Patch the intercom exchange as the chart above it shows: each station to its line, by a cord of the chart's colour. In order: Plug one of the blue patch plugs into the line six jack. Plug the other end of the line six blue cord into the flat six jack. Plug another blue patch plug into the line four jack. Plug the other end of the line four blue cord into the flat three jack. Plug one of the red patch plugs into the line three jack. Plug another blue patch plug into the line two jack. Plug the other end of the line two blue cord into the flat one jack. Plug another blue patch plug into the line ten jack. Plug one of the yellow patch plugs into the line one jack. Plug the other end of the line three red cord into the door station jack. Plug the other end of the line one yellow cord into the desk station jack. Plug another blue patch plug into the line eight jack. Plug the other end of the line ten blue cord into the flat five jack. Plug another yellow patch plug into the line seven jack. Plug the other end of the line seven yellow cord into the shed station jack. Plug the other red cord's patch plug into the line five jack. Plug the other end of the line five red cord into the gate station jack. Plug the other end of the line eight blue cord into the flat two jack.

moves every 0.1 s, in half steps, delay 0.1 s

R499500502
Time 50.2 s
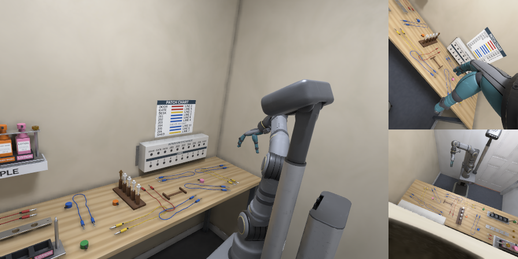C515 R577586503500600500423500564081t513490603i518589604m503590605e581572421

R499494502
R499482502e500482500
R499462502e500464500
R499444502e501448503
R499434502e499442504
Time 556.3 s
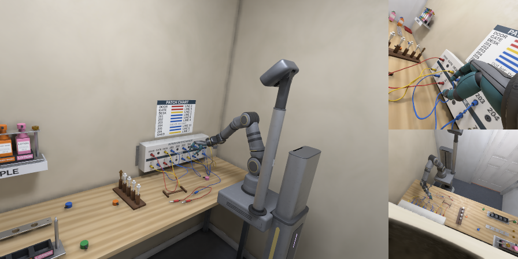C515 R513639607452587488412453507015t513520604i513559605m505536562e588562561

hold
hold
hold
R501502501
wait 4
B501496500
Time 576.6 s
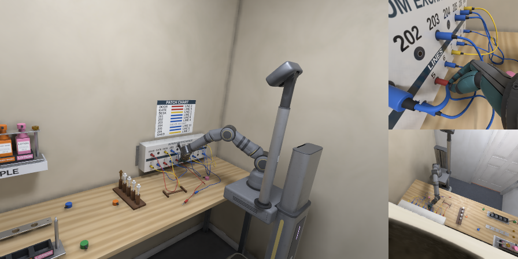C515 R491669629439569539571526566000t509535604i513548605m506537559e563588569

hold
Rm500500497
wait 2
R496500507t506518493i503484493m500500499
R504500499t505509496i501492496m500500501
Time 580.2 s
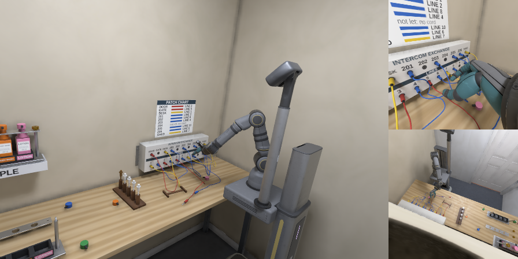C515 R515639602432567530533492594015t513520604i513559605m505537562e595557552

B497542500
B497550499
R499500499 B496558499
B496563499
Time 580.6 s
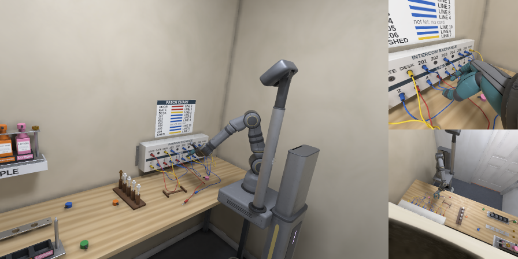C515 R504639590432567530533492594015t513520604i513559605m505537562e584557540

B495568500
B495570500
B495570500
B495568499
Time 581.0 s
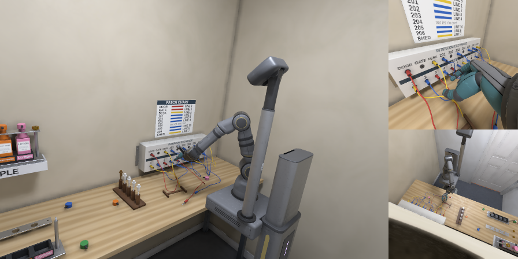C515 R486639569432567530533492594015t513520604i513559605m505537562e565557520

B495565499
B495560499
B496553500
B497544500
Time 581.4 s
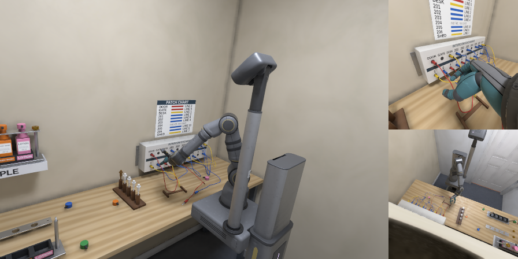C515 R467639549433567530533491594015t513520604i513559605m505537562e547557500

B498534500
B498524500
B499514500
hold
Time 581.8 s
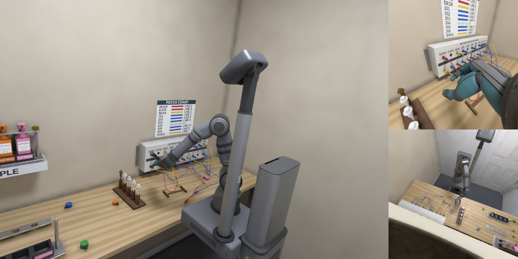C515 R457639538433567530533491594015t513520604i513559605m505537562e537557488

hold
hold
hold
hold
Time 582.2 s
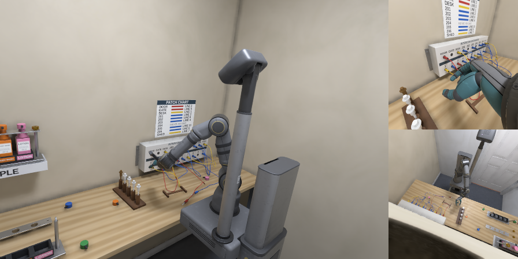C515 R457639537432567530534492594015t513520604i513559605m505537562e536557487

R485500516503498500500
R468500533506494503500
R442500555513486504500
R424502576520476505500
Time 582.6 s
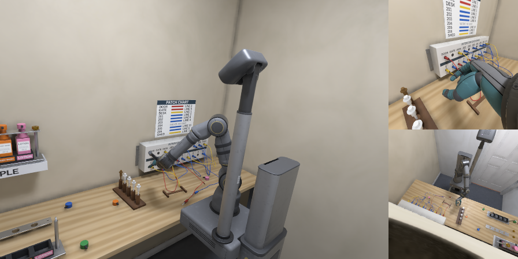C515 R455639539432567530533491594015t513520604i513559605m505537562e534558488

R421506602526466502500
R441514624528460497500
R501524623527454487500
R564534609524452476500
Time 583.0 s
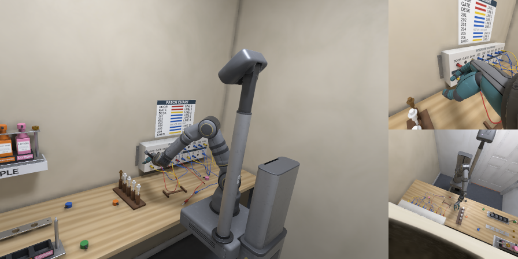C515 R443640552427562528519480596015t513520604i513559605m505537562e525563492

R619540584521448467500
R647540564518448461500
R659542548515448462500
R662542540512448462500
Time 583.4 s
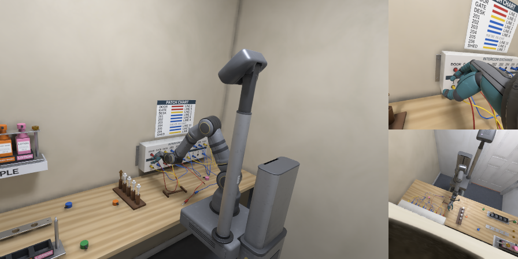C515 R456645567431570517490467594015t513520604i513559605m505537562e529562501

R663546527509446464500
R661552511504444467500
R657560487495442470500
R651568465485440475500
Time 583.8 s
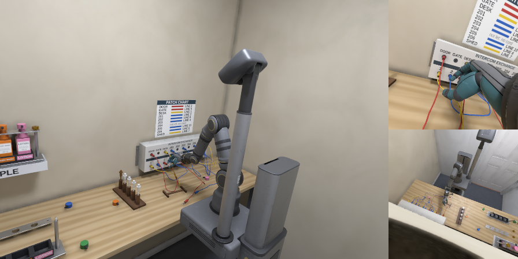C515 R481652572442581505459466585015t513520604i513559605m505537562e539560508

R639576442476438476500
R625580426467436479500
R606584419463438481500e493542568
R585586421460444484500
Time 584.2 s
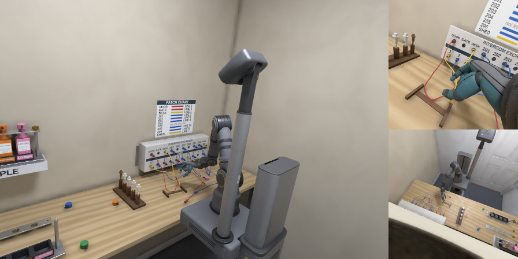C515 R503663565455587481431480570015t513520604i513559605m505537562e543563516

R558584431464454488500
R534576444470464491500
R515562459480476495500
R502548472
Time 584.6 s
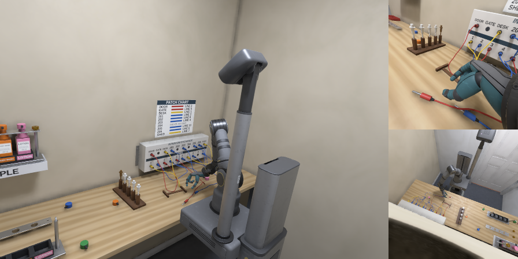C515 R515676553469584454414497551015t513520604i513559605m505537562e541571527

R498530484
hold
hold
hold
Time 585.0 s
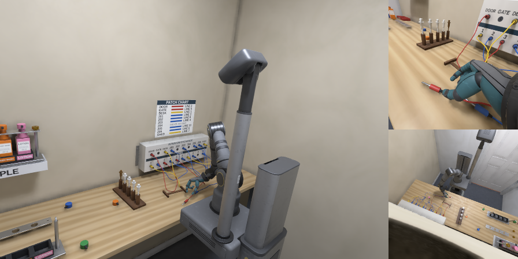C515 R515682549473582449411500546015t513520604i513559605m505537562e539576531

hold
hold
R494510489
R487520476
R481532465
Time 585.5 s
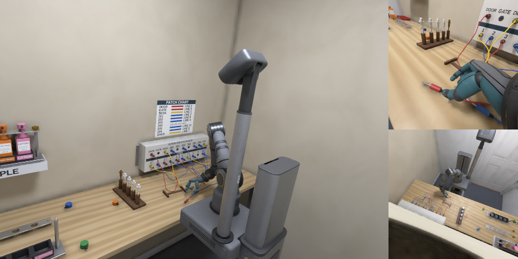C515 R515683548473582449411500546015t513520604i513559605m505537562e539576531

R481540462
R482540466
R487536473501502499500
R491528483
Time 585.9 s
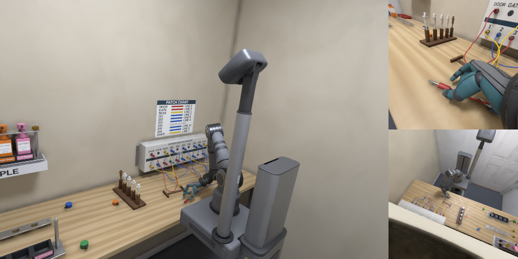C515 R512689543473582449411500546015t513520604i513559605m505537562e537578532

R496522490
R499514496500500500500
hold
hold
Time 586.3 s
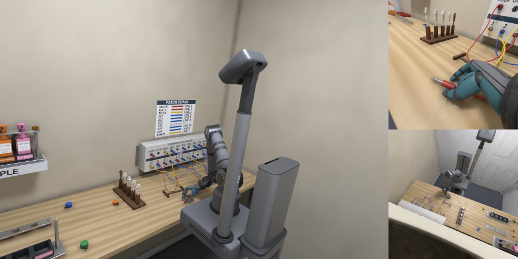C515 R511692541473582449412500547015t514520604i513559605m505537562e536581534

Rt500507499i501493499m500500499
Rt500514497i501487497m500500497
Rt501517496i502484496
Rt500512497m500500497
Rt500508498i501493498m500500497
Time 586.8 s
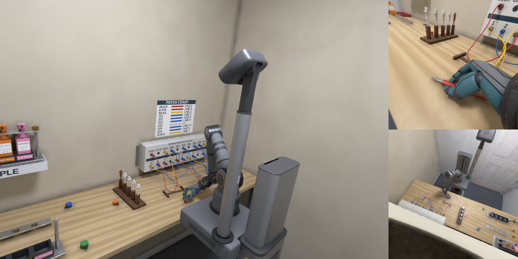C515 R511692541473582449412500547003t515528603i514550603m505537559e536581534

Rt500509497i501491497
Rm500500497
Rt500511497i501490497
Rm500500498
Ri501489496m500500498
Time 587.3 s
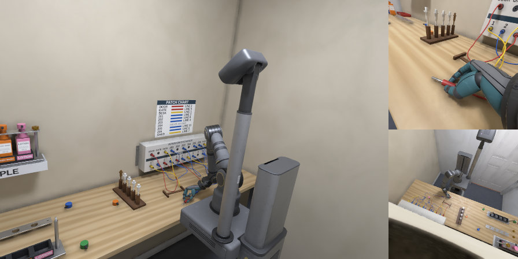C515 R511692541473582449412500547002t515529603i514550604m505537555e536581534

Rt500512496
hold
R500498500
R499482501
R497460503500502503500
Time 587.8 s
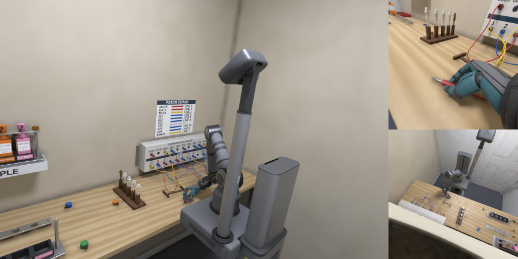C515 R511692541473582449412500547002t514529603i513550604m505537553e536581534

R493434510502512516500t499507498i501493498m500501499
R489418517506524531500t499503499i500497499
R481412531509534548500
R472416540514540558500t501505499i501496499
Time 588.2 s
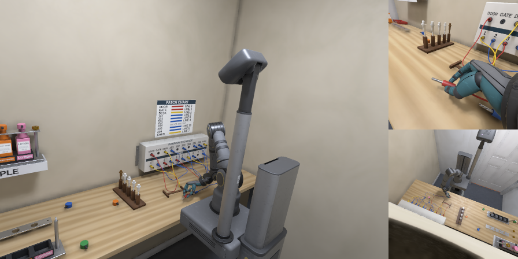C515 R510682543463580453416492553003t513528604i513551604m505538553e539576530

R464424549518544562500i501495499
R459430554525548560500t501507498i501494498
R454436559534550555500t501508498i501492498
R452440559543552547500t501510497i501490497
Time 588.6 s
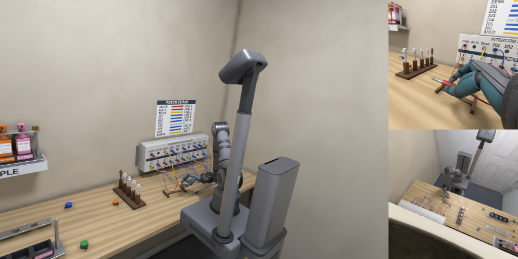C515 R503670550430566473437462568003t513529604i513551604m505538552e545574531

R450444557552554533500t501511496i502489496
R449448556557554519500t501512495i502488495
R449450553561556503500
R449452550561556492500t502514496i502487496
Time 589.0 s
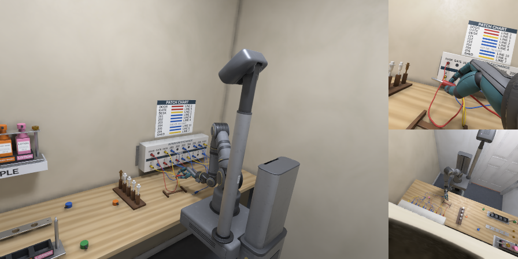C515 R495661561417555511465434567002t513529603i513550604m505538552e544576533

R447452549558558483500i502488496
R449452548552560478500
R449450548545566474500
R449448548536570474500
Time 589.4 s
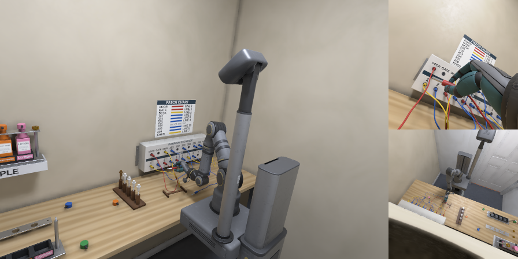C515 R487653570431552551477418553002t514529604i513550604m505538552e539575529

R450442546522576480500
R453440543507578490500
R462434533489578503500
R475432523475574515500
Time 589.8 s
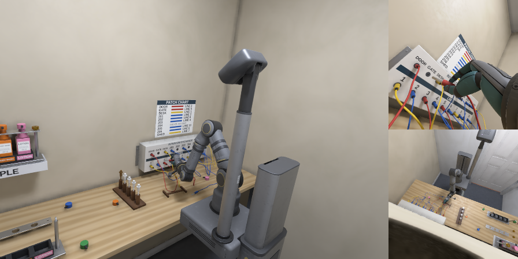C515 R480644578463549579489413549002t514529604i513550604m505538552e533572524

R492432511462568525500
R504438507454560533500
R509460517448554539500
R506486531447550543500t500508497i501491497
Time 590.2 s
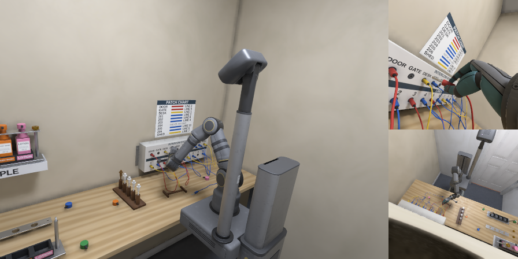C515 R479635580484561578519425563002t514529604i513550604m505538552e533567517

R499508544447546546500t500507498i501493498
R492522551446544548500t500504499i501495499
R485530553446538550500t500506498
R477534550447534555500t500508497i501493497
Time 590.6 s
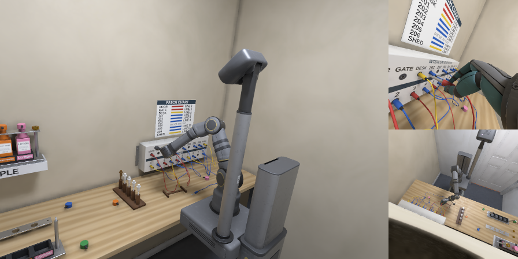C515 R479636586485577562552453572003t514528604i513551605m505538552e535566517

R468536544451528553500t500509497i501491497
R461536537458522552500t501511496i502489496
R452536529468514539500t501512496i502488496
R447536524479508527500t501514495i502487495
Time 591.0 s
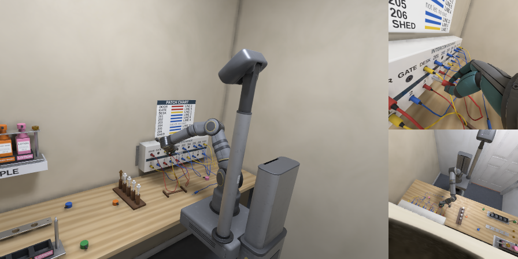C515 R474642592470585544571489570002t514529604i513550605m505538552e535571524

R449532515
R456526511t501514495i502486495
Rt501512496i502489496
R486506503t501510497i502490497
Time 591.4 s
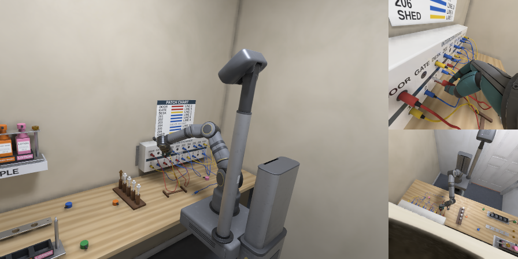C515 R466647595464585539573499568002t514529604i513550604m505538552e532577528

R496502501t501505499i501495499
hold
Rm500500501
Rt500507498i500493498
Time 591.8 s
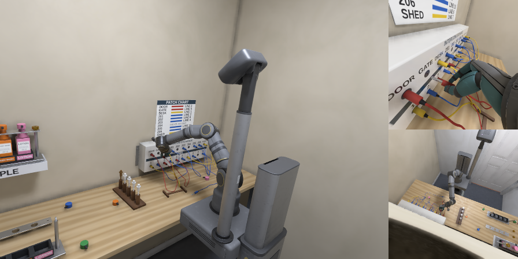C515 R465647595464584539573499568003t514529604i514551605m505538552e531578529

hold
hold
R500498500499500501500
hold
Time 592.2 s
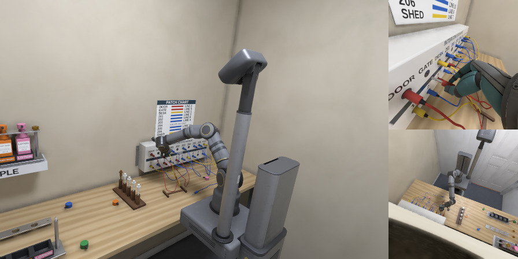C515 R465648595464584539573499568003t513529604i513551605m505538553e531578529

hold
hold
R496494510497504497500
R490492519494506494500
R488494521494506494500
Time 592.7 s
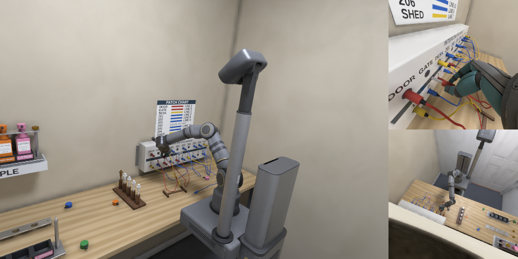C515 R465647595463585539573500568003t513529604i513551605m505538553e531578529

R488496519496504496500
R489500517
R488498516
R489500514
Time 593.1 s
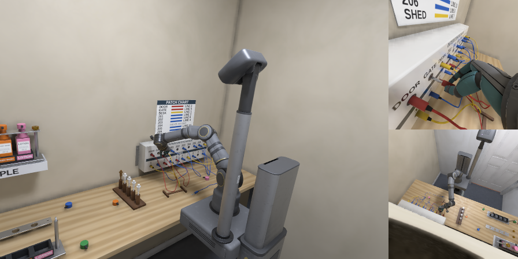C515 R463647598467587537575500566003t513529604i513551605m505538553e528582530

R492498511
R493498510
R494498509
R493498507
